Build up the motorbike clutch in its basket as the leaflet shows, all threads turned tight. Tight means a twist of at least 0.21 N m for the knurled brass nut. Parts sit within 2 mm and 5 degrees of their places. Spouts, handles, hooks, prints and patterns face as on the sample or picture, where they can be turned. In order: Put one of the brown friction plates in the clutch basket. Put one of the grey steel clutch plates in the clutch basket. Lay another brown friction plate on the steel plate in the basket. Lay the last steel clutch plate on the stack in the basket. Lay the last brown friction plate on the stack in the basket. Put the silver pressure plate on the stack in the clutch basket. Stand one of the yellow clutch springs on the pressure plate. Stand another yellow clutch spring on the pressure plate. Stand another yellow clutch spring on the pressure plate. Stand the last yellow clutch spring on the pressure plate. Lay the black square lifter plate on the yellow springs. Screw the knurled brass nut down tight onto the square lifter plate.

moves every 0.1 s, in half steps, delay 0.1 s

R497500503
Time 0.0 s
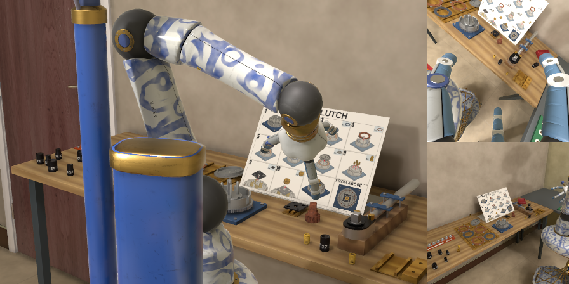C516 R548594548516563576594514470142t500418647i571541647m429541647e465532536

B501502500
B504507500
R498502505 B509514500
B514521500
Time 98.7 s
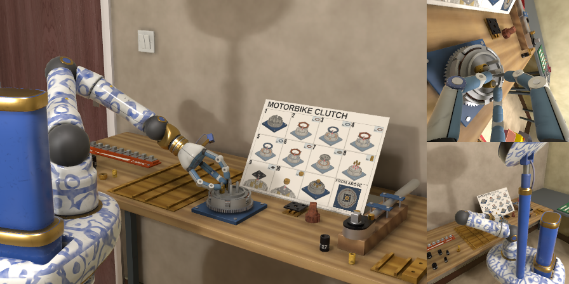C516 R508650669577552463486457411026t500480646i518511646m481511646e386577699

R497490499t500496501
R497488499t500496501
R497488499t500498501
R497492499t500500501
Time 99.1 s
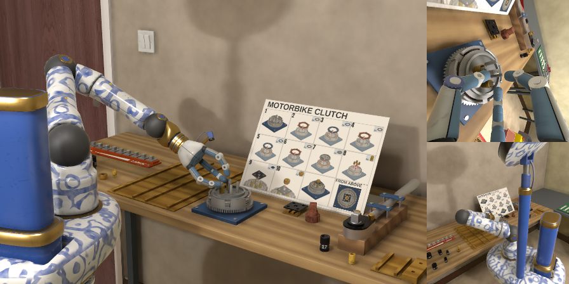C516 R508648669577552463486457411029t500476647i519511646m481511646e385576699

Rt500502500
hold
hold
R496488500501500502500
R493476503500498504500
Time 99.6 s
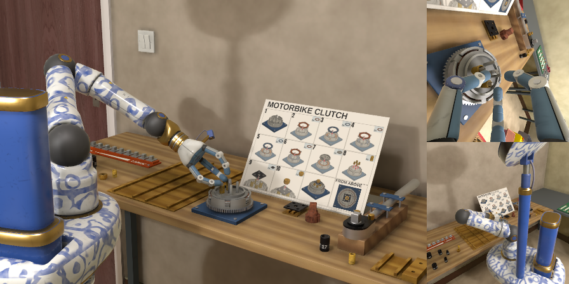C516 R508647669577552463486457411028t500477647i519511646m481511646e385575698

R471474519499496513500t500504498i496498498m504498498
R445480539501494522500t500502499i499500500m501500500e504422450
R426488555501492526500t500503499i497498499m503498499
R418494562501490528500
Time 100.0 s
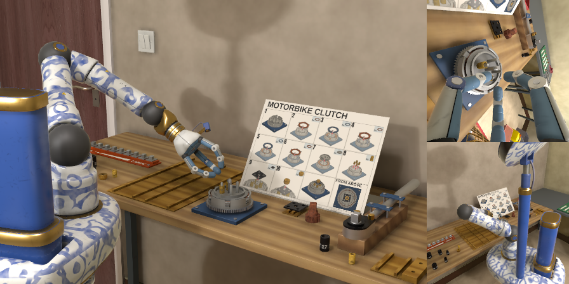C516 R500642675571561466495456410024t500480646i517510646m483510646e382559687

R415498566502490530500
R414500564502490530500t500498501i502501501m498501501
R413500566502488530500
R412500567502488530500
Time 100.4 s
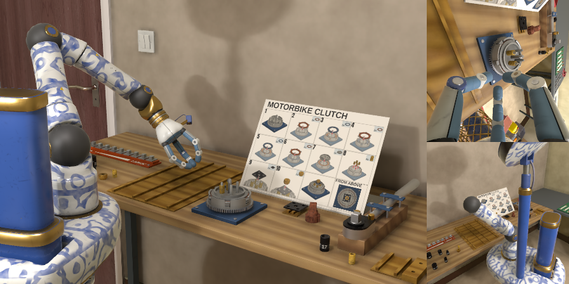C516 R481642690559575472511457410022t500480646i516509646m484510646e381548674

R413498566504488529500e534468474
R413498566504488529500e537472479
R415500566504488529500
R413500566506486528500
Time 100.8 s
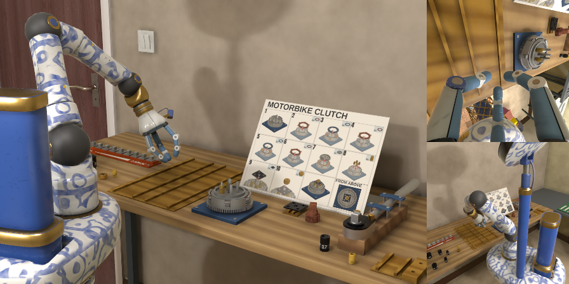C516 R462641705545587478528463411025t500479646i517510646m482510646e384542668

R413502566508486527500
R414506564508486527500
R414514564508486527500
R417524565508486529500
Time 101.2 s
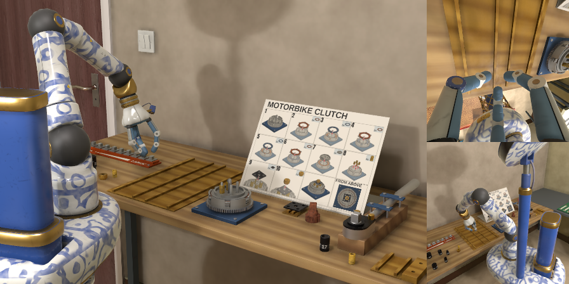C516 R446642718531594486542473414025t500479646i517510646m482510646e386541667

R419534564510484528500
R422542561512484527500
R429548553511486526500
R440548546510488522500
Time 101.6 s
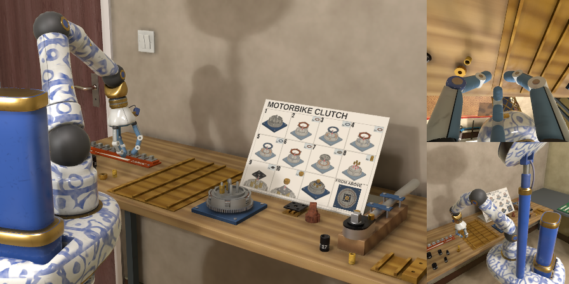C516 R428649732512599494556488418025t500479646i517510646m482510646e388543672

R455536533509492516500
R471524519507494510500
R485514506
hold
